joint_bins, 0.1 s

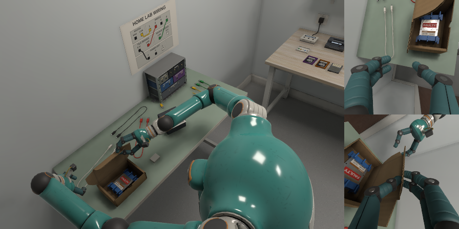R joints 47 60 -46 118 21 -24 64, 540 -79 191, 70 67 -24, 36 -5 93, 0, tips 0 -7 144, 12 10 146, -12 5 147. L joints 78 23 -12 45 58 -94 1, 653 105 155, 10 -48 -87, -93 26 -25, 45, tips 0 32 145, 12 -31 147, -12 -31 147. Torso joints 473. Base. Camera 12 481 1077, 30 -65 -70, -94 -32 -9

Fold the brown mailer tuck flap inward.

120 123 130 127 107 131 117 0 128 128 128 128 128 129 128 127 128 128 128 128 128 128 128 128 92 128 128 128 128 128 128 128 128 128 128 128 128 128
